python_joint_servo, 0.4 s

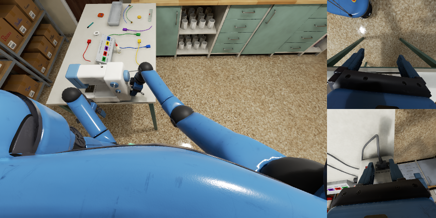R joints -40 41 51 24 -78 -61, 510 267 889, -8 46 -88, -99 -16 0, 43. L joints 45 1 114 0 -115 -45, 324 462 872, 0 0 -100, 0 100 0, 94. Torso joints 695. Camera 90 9 1598, 41 6 -91, 14 -99 0
right.servo_j([-0.704, 0.721, 0.890, 0.421, -1.364, -1.065])
right.gripper.move(0.043)
left.servo_j([0.789, 0.013, 1.989, -0.002, -2.000, -0.791])
left.gripper.move(0.094)
torso.move(0.695)

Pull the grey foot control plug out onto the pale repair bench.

right.servo_j([-0.709, 0.730, 0.862, 0.420, -1.344, -1.068])
left.servo_j([0.790, 0.013, 1.988, -0.002, -2.000, -0.792])
